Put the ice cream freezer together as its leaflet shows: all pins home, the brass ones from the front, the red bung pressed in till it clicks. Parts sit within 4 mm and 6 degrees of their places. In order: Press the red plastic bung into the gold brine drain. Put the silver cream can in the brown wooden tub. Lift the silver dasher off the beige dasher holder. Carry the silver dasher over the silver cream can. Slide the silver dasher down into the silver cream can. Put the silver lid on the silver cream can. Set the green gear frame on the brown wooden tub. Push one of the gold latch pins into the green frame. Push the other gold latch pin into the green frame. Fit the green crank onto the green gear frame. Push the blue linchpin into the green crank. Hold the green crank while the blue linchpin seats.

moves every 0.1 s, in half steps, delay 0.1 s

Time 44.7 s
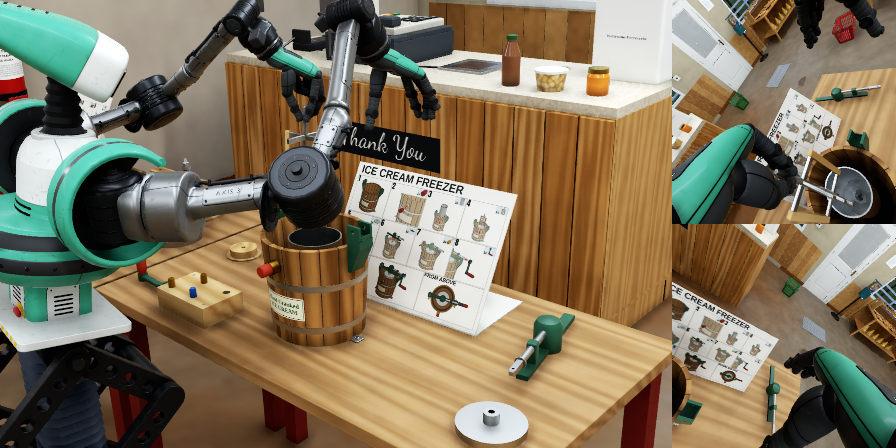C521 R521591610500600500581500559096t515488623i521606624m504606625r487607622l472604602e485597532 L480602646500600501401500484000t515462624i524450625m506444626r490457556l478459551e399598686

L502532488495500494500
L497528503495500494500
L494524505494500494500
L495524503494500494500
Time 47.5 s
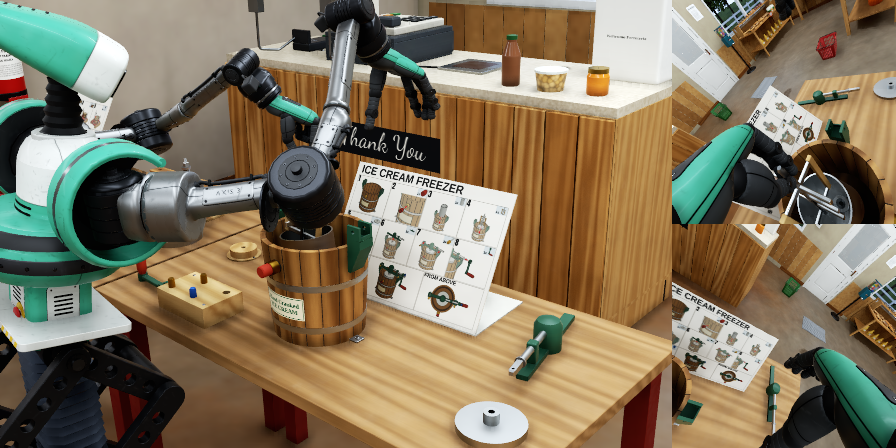C521 R521591610500600500581500559096t515488623i521606624m504606625r487607622l472604602e485597532 L480625649497599490400496493000t515461624i524449625m505445625r490456556l478459551e392616692

L518514489501500515500t498492497
L508508494t498494498m500506498
L501502498499500502500t498495498m500505498r500501501l500500501
Lr500501502
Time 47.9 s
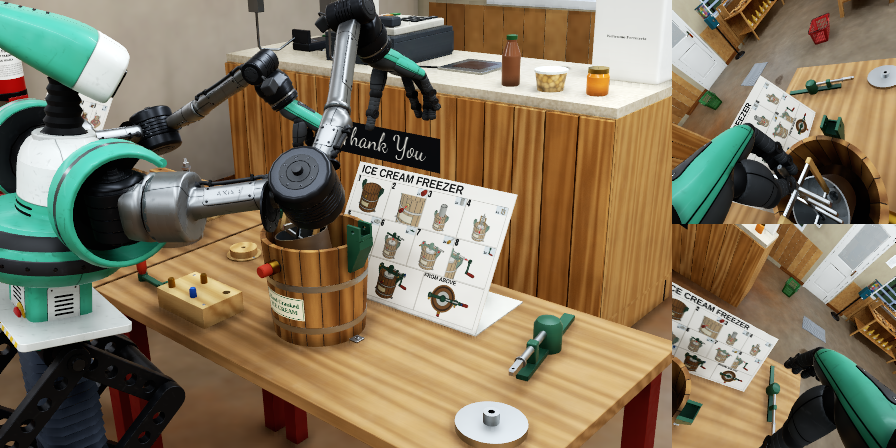C521 R521591610500600500581500559096t515488623i521606624m504606625r487607622l472604602e485597532 L481626648492599491401491493000t515462624i524448625m505445625r490457556l478459551e396614689

Ll501500502
hold
L500496500501500498500
L498494499499500496500
L496490499500500494500t498493498
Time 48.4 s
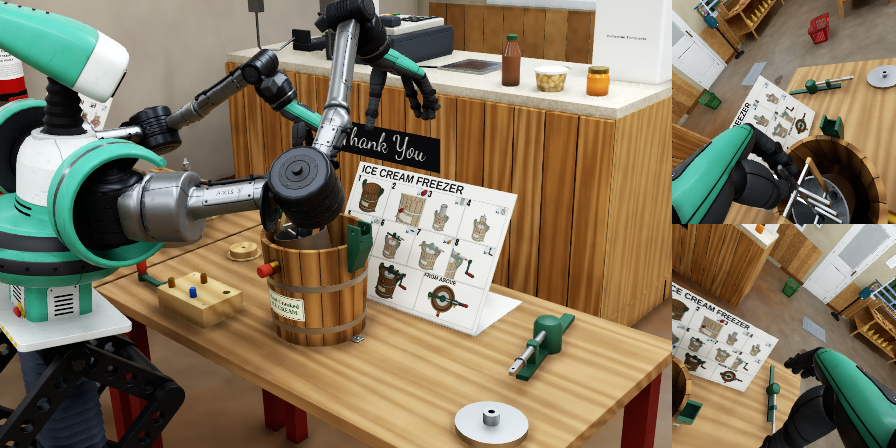C521 R521591610500600500581500559096t515488623i521606624m504606625r487607622l472604602e485597532 L481626647493599490401492493000t515462624i524449625m505445625r490457558l479459553e395614690

L492486499501500492500
L492480499499500489500e486494512
L490476499500500487500l500500499
L490474499500500485500
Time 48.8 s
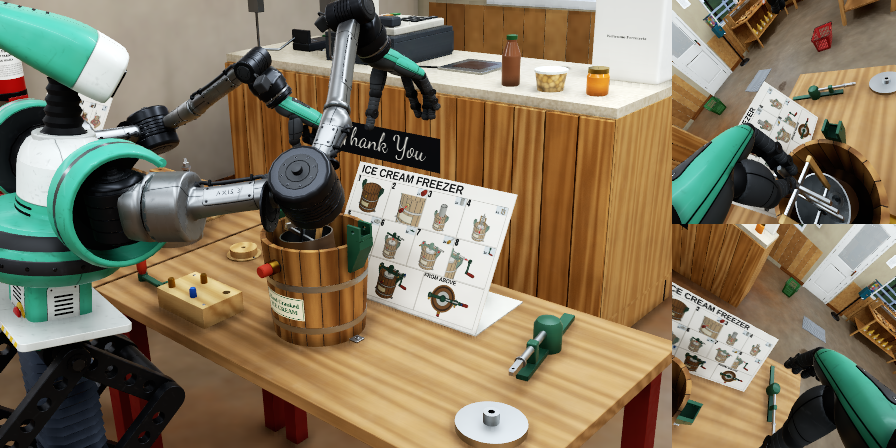C521 R521591610500600500581500559096t515488623i521606624m504606625r487607622l472604602e485597532 L480622647501600491400500493000t515462624i524449625m506445625r490457558l479459553e393614692

L490476497500500485500m500506497r499500499
L492480498499500489500t499492497
L494482498499500491500
L494486500500500494500
